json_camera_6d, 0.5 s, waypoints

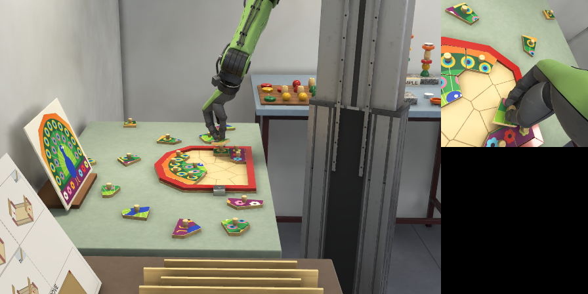R -4 -37 1717, 18 97 14, -67 2 74, 4, tips 15 36 125, 24 54 126, 6 56 125, -10 42 57. Base. Camera 1404, 1 -94 -34
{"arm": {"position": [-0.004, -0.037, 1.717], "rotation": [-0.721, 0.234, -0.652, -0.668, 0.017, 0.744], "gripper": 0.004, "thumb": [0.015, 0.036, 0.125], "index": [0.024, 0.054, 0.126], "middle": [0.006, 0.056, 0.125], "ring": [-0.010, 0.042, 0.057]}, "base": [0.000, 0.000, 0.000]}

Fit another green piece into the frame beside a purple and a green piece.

{"arm": {"position": [0.002, -0.033, 1.705], "rotation": [-0.994, 0.008, -0.107, -0.106, -0.245, 0.964], "gripper": 0.000, "thumb": [0.017, 0.044, 0.122], "index": [0.023, 0.049, 0.124], "middle": [0.006, 0.052, 0.124], "ring": [-0.010, 0.042, 0.057]}, "base": [0.000, 0.000, 0.000]}
